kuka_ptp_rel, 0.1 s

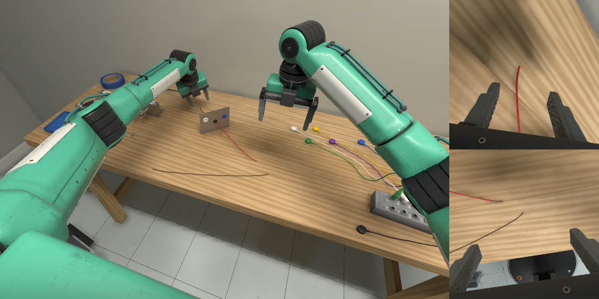R joints 74 3 -59 74 64 -113 61, 644 39 1021, 0 0 -100, 0 -100 0, 110. L joints 69 30 -59 42 64 -68 47, 853 392 867, 35 -5 -94, 59 -76 26, 59. Torso joints 639. Camera 133 29 1430, 64 22 -73, 33 -94 0

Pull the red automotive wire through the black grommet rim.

L: PTP_REL {A1 0.50, A2 1.07, A3 -0.04, A4 2.62, A5 -0.05, A6 -3.17, A7 1.62}
L: GRIP(66.6)
